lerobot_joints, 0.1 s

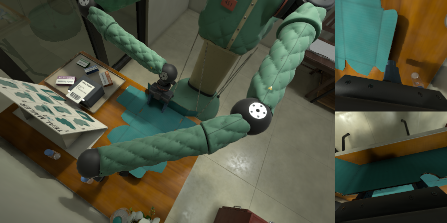R joints 60 47 -93 131 34 -83 87, 577 -127 768, 40 1 -92, -1 100 0, 80. L joints 80 2 -94 49 92 -86 -44, 939 -114 821, -16 0 -99, 99 -1 -16, 0. Torso joints 674. Base. Camera 966 65 1565, -44 -14 -89, -51 85 12
{"right_j1.pos": 60.5, "right_j2.pos": 47.5, "right_j3.pos": -92.8, "right_j4.pos": 130.5, "right_j5.pos": 34.5, "right_j6.pos": -82.9, "right_j7.pos": 86.8, "right_grip.pos": 73, "left_j1.pos": 79.9, "left_j2.pos": 2.0, "left_j3.pos": -94.2, "left_j4.pos": 48.6, "left_j5.pos": 91.6, "left_j6.pos": -85.7, "left_j7.pos": -44.1, "left_grip.pos": 0, "t1.pos": 673.8, "forward.pos": 0.0, "left.pos": 0.0, "turn_left.pos": 0.0}

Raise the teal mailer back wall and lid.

{"right_j1.pos": 60.0, "right_j2.pos": 47.3, "right_j3.pos": -93.2, "right_j4.pos": 129.6, "right_j5.pos": 33.5, "right_j6.pos": -82.3, "right_j7.pos": 86.8, "right_grip.pos": 73, "left_j1.pos": 80.5, "left_j2.pos": 3.8, "left_j3.pos": -93.9, "left_j4.pos": 52.6, "left_j5.pos": 91.4, "left_j6.pos": -85.9, "left_j7.pos": -41.9, "left_grip.pos": 36, "t1.pos": 673.0, "forward.pos": 0.0, "left.pos": 0.0, "turn_left.pos": 0.0}
